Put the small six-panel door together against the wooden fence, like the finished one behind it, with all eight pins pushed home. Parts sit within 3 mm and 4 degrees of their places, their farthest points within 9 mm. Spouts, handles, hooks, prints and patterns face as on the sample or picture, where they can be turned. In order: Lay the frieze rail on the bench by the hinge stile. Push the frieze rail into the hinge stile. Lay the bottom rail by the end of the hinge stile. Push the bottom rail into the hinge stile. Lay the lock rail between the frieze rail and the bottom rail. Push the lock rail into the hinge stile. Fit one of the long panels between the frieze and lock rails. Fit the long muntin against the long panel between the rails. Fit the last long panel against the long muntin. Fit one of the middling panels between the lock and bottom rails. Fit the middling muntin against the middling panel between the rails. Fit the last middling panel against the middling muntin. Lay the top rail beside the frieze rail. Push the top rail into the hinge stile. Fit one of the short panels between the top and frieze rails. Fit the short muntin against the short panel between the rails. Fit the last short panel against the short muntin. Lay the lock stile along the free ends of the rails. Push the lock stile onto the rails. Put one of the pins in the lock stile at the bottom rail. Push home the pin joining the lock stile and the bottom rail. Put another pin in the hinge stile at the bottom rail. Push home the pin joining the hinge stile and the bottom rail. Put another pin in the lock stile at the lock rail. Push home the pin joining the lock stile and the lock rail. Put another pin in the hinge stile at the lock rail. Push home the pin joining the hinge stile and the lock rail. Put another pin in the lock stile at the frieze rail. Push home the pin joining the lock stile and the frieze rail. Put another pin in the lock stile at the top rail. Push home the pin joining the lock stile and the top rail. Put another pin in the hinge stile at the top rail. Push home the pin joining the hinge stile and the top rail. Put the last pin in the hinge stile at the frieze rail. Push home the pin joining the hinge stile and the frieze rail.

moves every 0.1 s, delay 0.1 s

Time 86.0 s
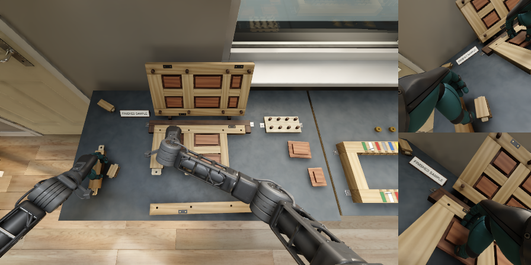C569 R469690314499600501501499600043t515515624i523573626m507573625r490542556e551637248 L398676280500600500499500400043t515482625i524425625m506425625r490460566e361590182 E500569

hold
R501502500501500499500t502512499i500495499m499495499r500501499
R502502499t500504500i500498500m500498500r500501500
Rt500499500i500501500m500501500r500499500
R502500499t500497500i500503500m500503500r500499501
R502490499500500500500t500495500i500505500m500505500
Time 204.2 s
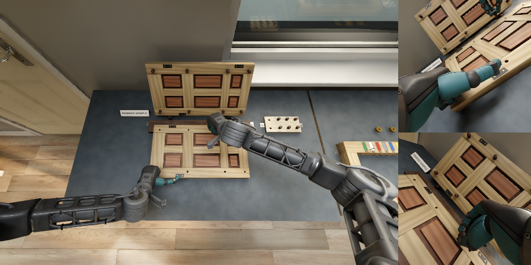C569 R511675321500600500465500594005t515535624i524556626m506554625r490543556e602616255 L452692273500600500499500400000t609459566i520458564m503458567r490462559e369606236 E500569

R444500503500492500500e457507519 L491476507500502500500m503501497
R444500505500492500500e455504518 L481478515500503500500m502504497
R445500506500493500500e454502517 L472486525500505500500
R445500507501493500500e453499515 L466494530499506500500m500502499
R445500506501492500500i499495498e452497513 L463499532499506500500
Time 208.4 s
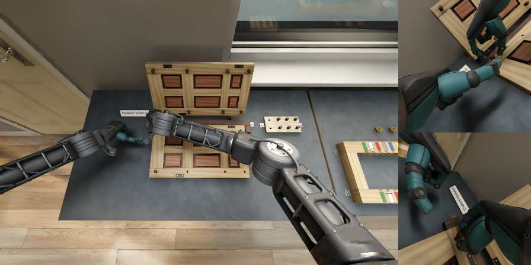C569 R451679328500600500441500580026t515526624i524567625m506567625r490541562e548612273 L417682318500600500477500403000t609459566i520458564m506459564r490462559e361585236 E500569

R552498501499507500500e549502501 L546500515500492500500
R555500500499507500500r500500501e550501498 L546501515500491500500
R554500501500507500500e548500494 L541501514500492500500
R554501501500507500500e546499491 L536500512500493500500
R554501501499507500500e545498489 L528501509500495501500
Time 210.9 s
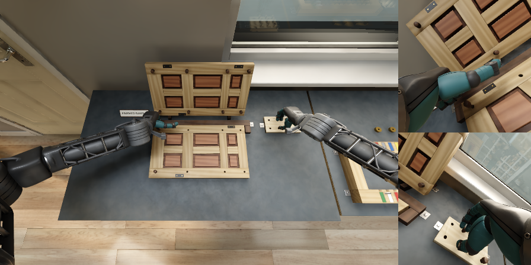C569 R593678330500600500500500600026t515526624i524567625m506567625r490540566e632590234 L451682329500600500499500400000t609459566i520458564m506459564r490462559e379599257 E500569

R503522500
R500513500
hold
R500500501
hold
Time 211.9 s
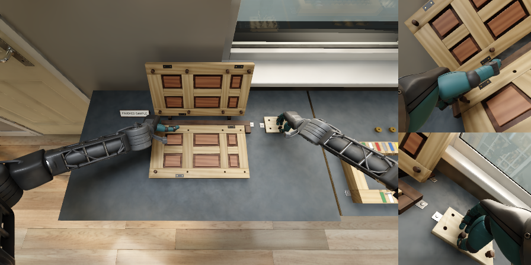C569 R596687330500600500501500600018t515530624i524563625m506563625r490540566e631594235 L452685324500600500498500400000t609459566i520458564m506459564r490462559e379600256 E500569

Rt500503500i500496500m500496500 L502514495
Rt500503500i500496500m500495500 L501511497
Rt500503500i500496500m500495500 L501512497
Rt500503500i500496500m500495500 L501515495
Rt500499500i499495500m499500500 L501517494m499500501e504504502
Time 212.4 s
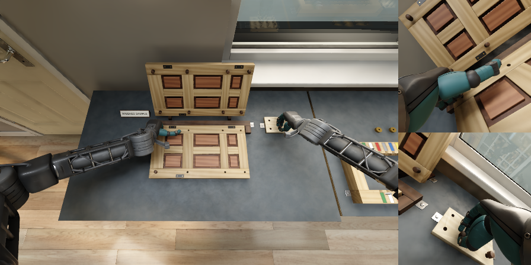C568 R596687330500600500501500600009t515533624i524557625m507557625r490540566e631594235 L453690323500600502499502400000t609459566i520458564m506460563r490462559e380603255 E500569

Rt500503499i499499499m500499499 L500519494
Rt500508498i499499499m500497498r500500498 L499518494
Rt501509498r500500497 L498517493m500499502
Ri499498499r500500497 L498516492
R501500498i499497499m500496499r500500497 Lm501498502
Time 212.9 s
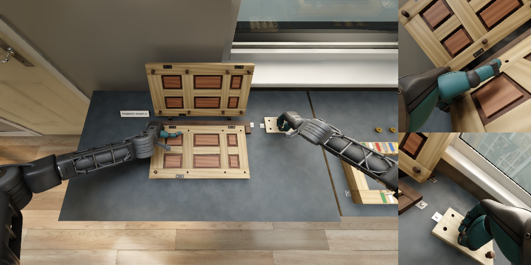C568 R596687330500600500501500600007t515535624i524557625m506556625r490540564e631594235 L453693323500600503498503400000t609459566i520458564m505460564r490462559e381605255 E500569

Rt500507498r500500497 Lm501497503
Rr500500497 Lm502497503
hold
Rm499496498r500501497 Lm500499503
hold
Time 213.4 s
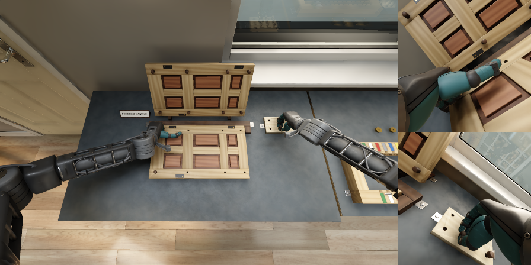C568 R596687330500600500501500600007t515535624i523557625m507556626r490541560e631594235 L453693323500600504498504400000t609459566i520458564m507459564r490462559e381605255 E500569

R501500497 Lm497501502
Ri500497499r500501499
Lm497501501
Lm499500500
R501501497 Lm501499500
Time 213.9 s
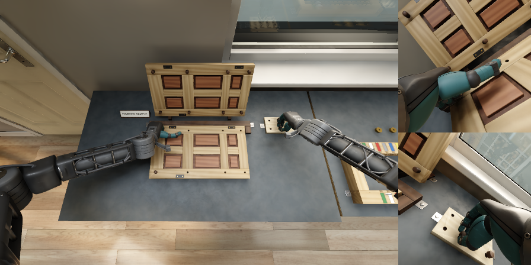C568 R596687330500600500501500600006t516535624i524556625m506556625r490542557e631593234 L453693323499600504498504400000t609459566i520458564m503461564r490462559e381605255 E500569

Lm503498500
R501496497t499507498m500496498r499501499 L500515491m504497500
R501485497t499508498i499496499m500495498 L501515491m503497500
R497475496 L501515491m502497501
R488471491t500509497 L499515489m500499502
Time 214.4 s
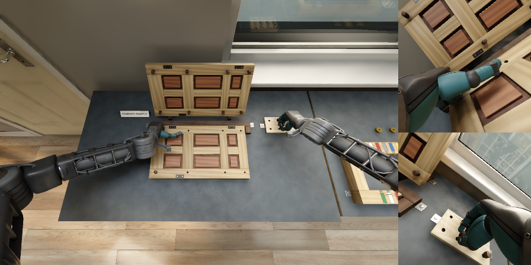C568 R596683330500600501501499600006t515535624i524556625m506556625r489543556e632592233 L453693323499600503498503400000t609459566i520458564m508458563r490462559e381605255 E500569

R475475486 L497515488m498501503
R463487480t500510497 L494515490m497503504
R454498475m500494497 L494516492m496503502
R451502474e495509506 L494516494m496503500
R452501475t500510497i499496498 L496515496m497501498
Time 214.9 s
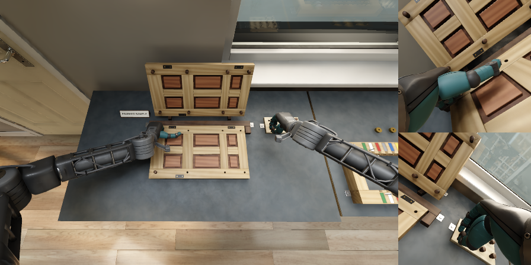C568 R578675321500600500501500600006t515535624i524556625m506556625r489543556e633590231 L452693322500600504498504400000t609459566i520458564m504462566r490462559e381605255 E500569

R452500475 L499515496m501498497
R451501474 L501515493m504496498
R452501475 L500515490m504494501
R453501475e484520514 L499513490m503493503
R452501474e481521516 L498509493m502495505
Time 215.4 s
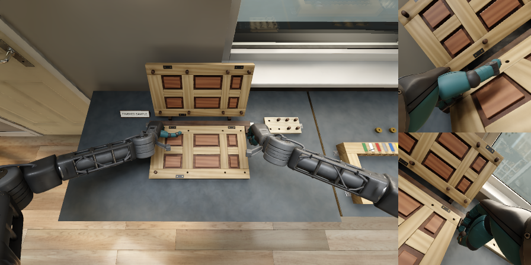C568 R552675309500600500501500600006t515535624i524556625m506556625r489543556e628599236 L453693323500600503498503400000t609459566i520458564m506458561r490462558e381605255 E500569

R452500475e477523516 L498505497m501498507
R452500475e474525516 L498501500m499501507
R451501476e471526516 L497494503m497503504
R451500477e467526515 L498482503m497506500
R451500478e464525514 L498474495499502499500m497505496
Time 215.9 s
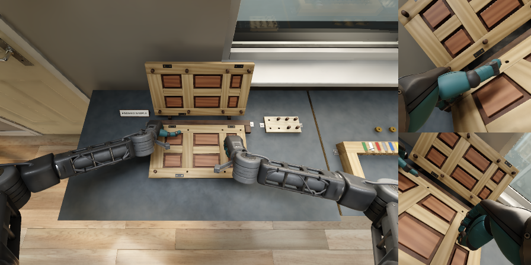C569 R526674297500600500501500600006t515535624i524556625m506556625r489543556e615611246 L452691323500600501499501400000t609459566i520458564m505458569r490462558e381604256 E500569

R452501477e461525513 L493477478499505500500m500501496
R452501476e458524511 L487485461499509500500
R451501475e456522509 L484492451500511500500
R453501477e455520507 L484497450500512500500
R457502480e458517504 L486500452499512500500m501499500
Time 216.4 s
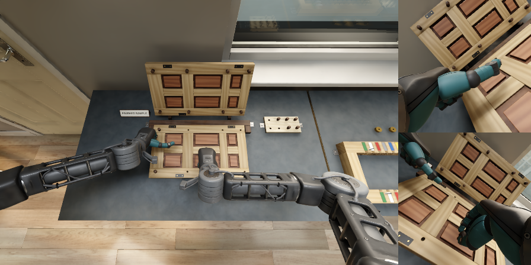C569 R500675284500600500501500600006t515535624i524556625m506556625r489543556e594625252 L447682306500600500485500401000t609459566i520458564m505460564r490462558e370596247 E500569

R465505484e465513501 L488500459499510500500
R477510489 L491500469500507500500
R488511494 L494500481500505499500
R496507498 L498501491
hold
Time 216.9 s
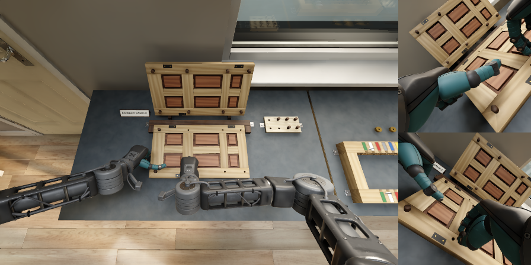C569 R486678278500600499501501600006t515535624i524556625m506556625r489543556e578631253 L441681289500600500470500404000t609459566i520458564m506460564r490462558e361589233 E500569

hold
hold
hold
R500500501
R500500502
L500500500
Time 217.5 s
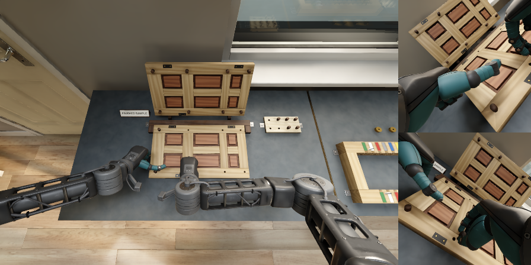C569 R486679278500600499501501600006t515535624i524556625m506556625r489543556e577631253 L441682289500600500470500404000t609459566i520458564m506460564r490462558e361589233 E500569

hold
Ri499497500
hold
R499501500
R498503500
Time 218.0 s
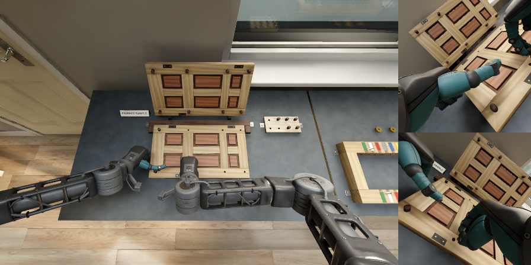C569 R486679279500600500501500600006t515535624i524556626m506556625r489543556e577631253 L441681289500600500470500404000t609459566i520458564m506460564r490462558e361589233 E500569

R498505500
R498506500
R498506500
R498506500
R499506500
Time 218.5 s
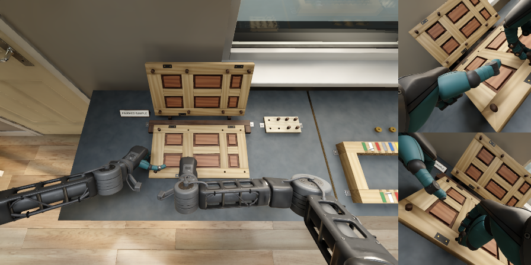C569 R485681279500600499501501600006t515535624i524556626m506556625r489543556e576632252 L441682289500600500470500404000t609459566i520458564m506460564r490462558e361589233 E500569

R500506500
R501505499
hold
hold
hold
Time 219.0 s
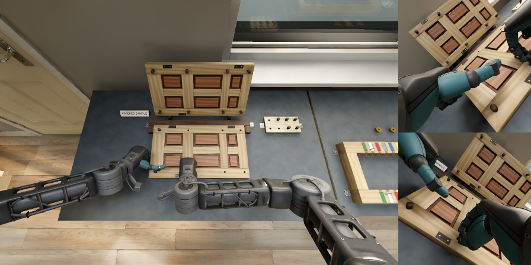C569 R485683279500600500501500600006t515535624i523556626m506555625r489543556e576632252 L441682289500600500470500404000t609459566i520458564m506460564r490462558e361589232 E500569

R500501500t500506498i500498499m500496498
R500500500t500501500i500499500m500499500
Rt500498500i500502500m500502500
Rt500496500i500504500m500504500
Rt500492500i500510500m500509500r500499501
R500498500t500492500i500511500m500512500r500499505
R503488502t500496500i500507500m500507500r501497507
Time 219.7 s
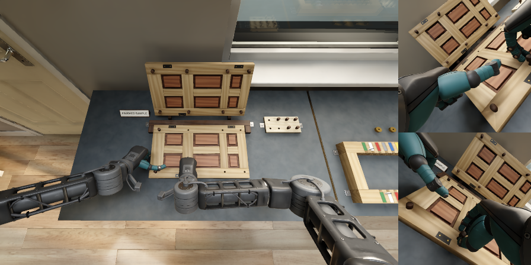C569 R485683279500600499501501600015t515530624i524561626m507560625r489543556e576632252 L441682289500600500470500404000t609459566i520458564m506460564r490462558e361589233 E500569

R509480506i500502500r501498507e509492507 L502500500
R524484514e524488507 L513500497500499500500
R539493523r500500503e538485502 L526500494500497500500
R549498527e545482497 L540501491500496500500
R550499528e545479495 L548501489500495500500
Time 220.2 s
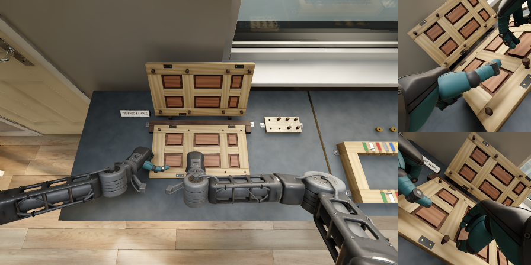C569 R494677284500600500501500600026t515526624i524568626m507568625r490540565e586628253 L447681288500600500472500404000t609459566i520458564m506460564r490462558e363592235 E500569

R549500529e543477493 L552501487500494500500
R549500529e540476491 L553500487500494500500e538535530
R550500528e537476490 L551500487500495500500e540533527
R549500528e534476489 L546500489500495500500e539530521
R549500528e531476488 L535501492500496501500
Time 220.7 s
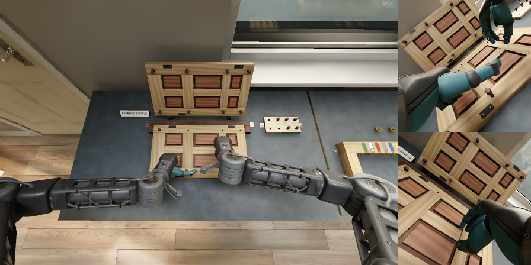C569 R521677299500600500501500600026t515526624i524568626m507568625r490540566e608616249 L473682281500600500482500402000t609459566i520458564m506460564r490462558e380609250 E500569

R549500528e527476488 L524500494500498501500
R549501528 L512500497500499500500
R548500529
R548500529
R549500528
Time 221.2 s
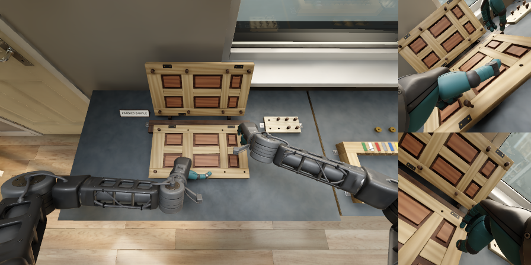C569 R548676314500600500501500600026t515526624i524568626m507568625r490540566e622603242 L485682278500600500486500401000t609459566i520458564m506460564r490462558e391617254 E500569

R550500528
R550500528e509484496
R549500529e507485499
R549500529
R549500528
